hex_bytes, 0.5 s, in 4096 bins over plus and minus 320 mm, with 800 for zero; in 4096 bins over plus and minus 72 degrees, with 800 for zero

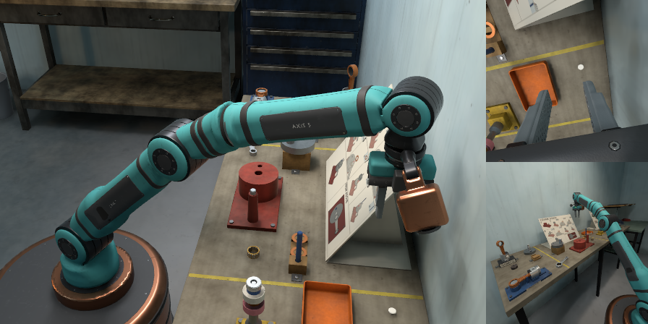R 280 623 765, 0 100 0, 99 0 -14, 38. Camera 853, 0 55 83, 100 1 0

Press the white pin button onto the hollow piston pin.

74E86BB15800800800A74
